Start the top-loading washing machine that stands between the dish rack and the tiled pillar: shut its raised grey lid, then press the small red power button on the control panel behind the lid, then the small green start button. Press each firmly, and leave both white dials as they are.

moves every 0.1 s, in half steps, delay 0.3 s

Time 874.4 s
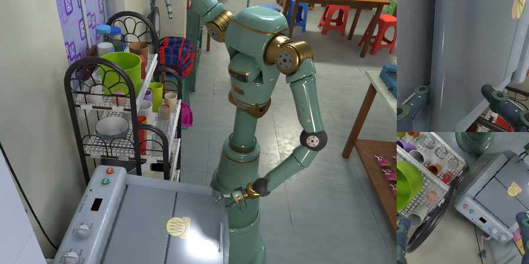C538 R474589519500600500565500424083t500450596i500549597e482567578 L530744457414551495449414496030t500521596i500480597e603670467

L543500499i500498500
L546500500i500497500
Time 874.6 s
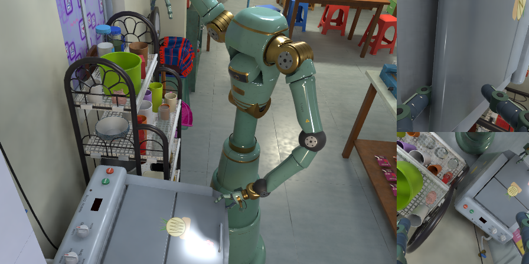C538 R474589519500600500565500424083t500450596i500549597e482567578 L531745457414550494450414495027t500521596i500482596e602670466

R505498503 L531498500
Li500498500
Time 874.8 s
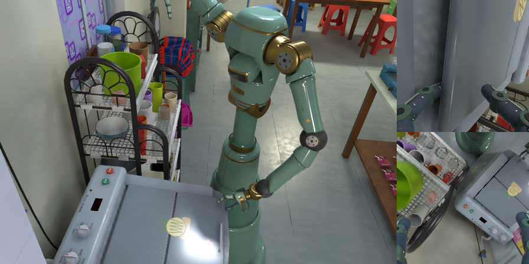C538 R474589519500600500565500424083t500450596i500549597e482567578 L534745457414550494450414495027t500521596i500483597e603670466

hold
L500498500
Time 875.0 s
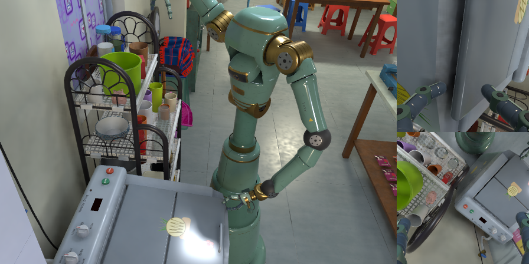C538 R474589519500600500565500424083t500450596i500549597e482567578 L538745457414551494449414495029t500521596i500481597e605669466

L501496502t500495500i500505500
L499478502i500505500
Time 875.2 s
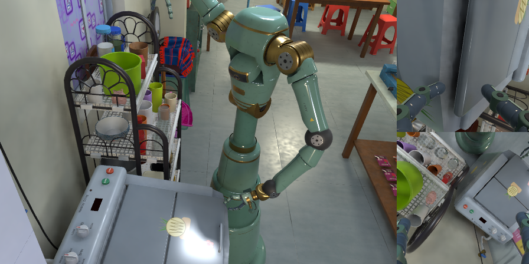C538 R474589519500600500565500424083t500450596i500549597e482567578 L539745457414551494450414495030t500521596i500480597e606668466

L495456504498502499500t500495500
L483432507487508499500t500495500i500505500
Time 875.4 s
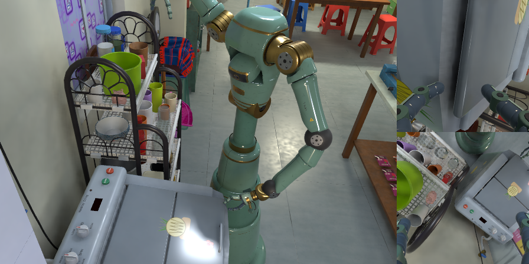C538 R474589519500600500565500424083t500450596i500549597e482567578 L539745456414551494449414495030t500521596i500480597e606668466

L468416511479516498500t500495500i500505500
L452412513472520495500t500495500
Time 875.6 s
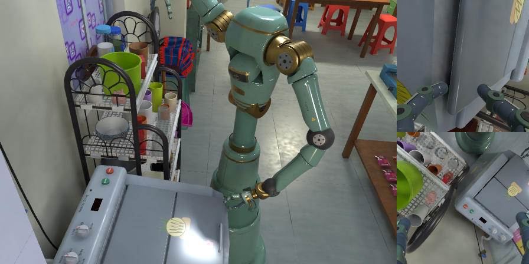C538 R474589519500600500565500424083t500450596i500549597e482567578 L538742456414551494449414495022t500517596i500483597e607667465

L442412516470522496500t500495500i500505500
L434414518468522496500t500495500i500505500
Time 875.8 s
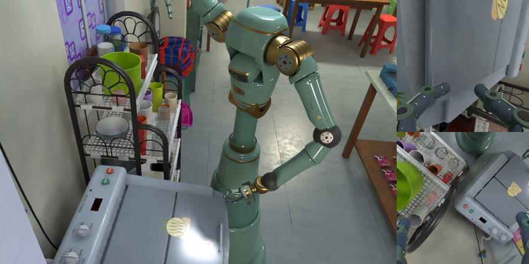C538 R474589519500600500565500424083t500450596i500549597e482567578 L536734457414551495449414502018t500514596i500486597e612664465

L431418519468522496500t500495500i500505500
L427424520470522496500t500495500i500505500
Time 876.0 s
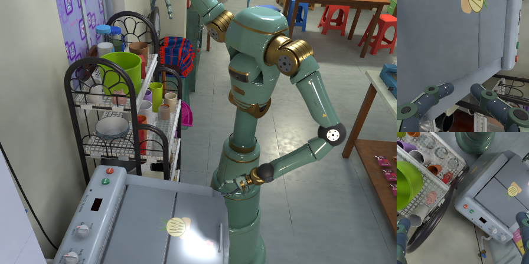C538 R474589519500600500565500424083t500450596i500549597e482567578 L530725458415552496448416516012t500511596i500488597e615663466

L422426519470522496500t500495500i500505500
L420430520470520496500t500496500i500505500
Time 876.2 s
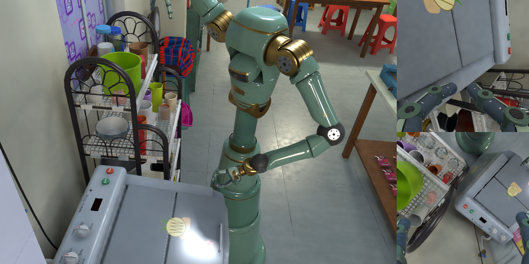C538 R474589519500600500565500424083t500450596i500549597e482567578 L523716460415553497448420530006t500508597i500491597e616664468

L419432522470520496500t500498499i500503499
L417434523470522496500t500493496i500510495
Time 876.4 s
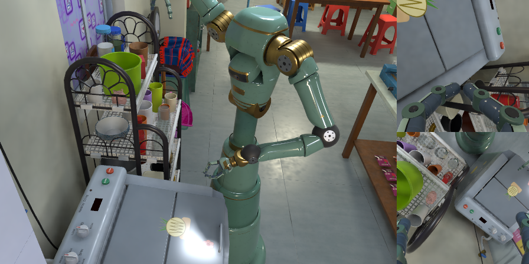C538 R474589519500600500565500424083t500450596i500549597e482567578 L514707462416554498450425543000t500505597i500494597e612667469

L417436523470522496500i500510495
L415438521470522496500t500494498i500507497
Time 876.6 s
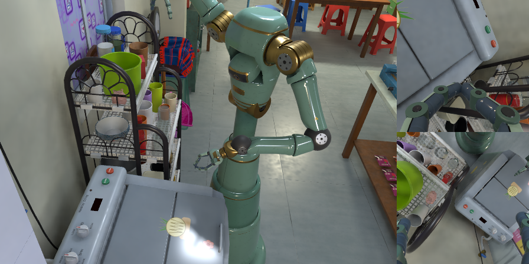C538 R474589519500600500565500424083t500450596i500549597e482567578 L505700464417555498453431555000t500503597i500495597e606670468

L415440521470522498500t500495498
L413442524470522498500
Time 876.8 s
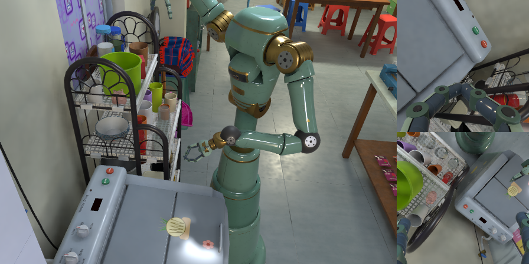C538 R474589519500600500565500424083t500450596i500549597e482567578 L496693466418557498457439567000t500503596i500496597e597671466

L413442524468522496500t500496498e393466479
L413444522468520496500e393456481
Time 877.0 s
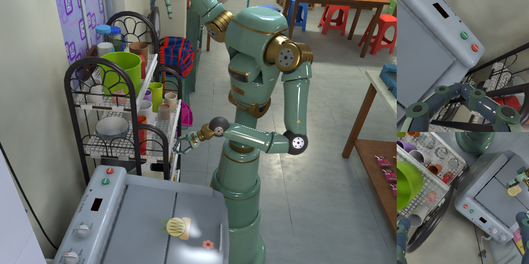C538 R474589519500600500565500424083t500450596i500549597e482567578 L486686468418558499462448577000t500503596i500495597e586672463

L413446522470520496500e395454495
L411446522470522496500i500506497
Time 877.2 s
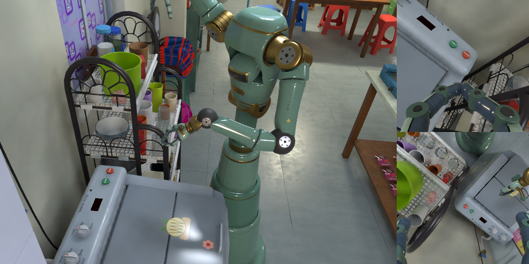C538 R474589519500600500565500424083t500450596i500549597e482567578 L476680471419558499469458585000t500502596i500495597e575670462

L411448522470522496500
L416452521472520495500
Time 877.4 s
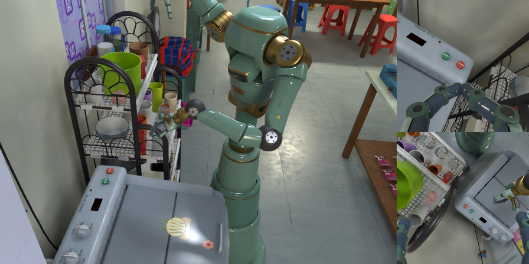C538 R474589519500600500565500424083t500450596i500549597e482567578 L466675473420559498475469592000t500503597i500495597e564665460

L424456518474518497500
L442466516479514499500
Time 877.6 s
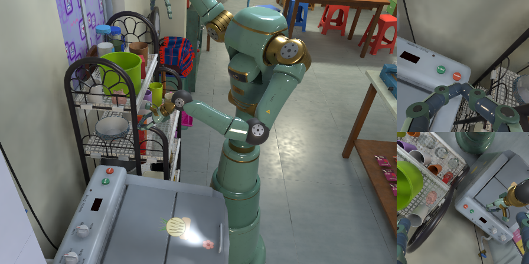C538 R474589519500600500565500424083t500450596i500549597e482567578 L456669475421561498483480597000t500503597i500495597e553660460

L459476511485510500500
L481484505
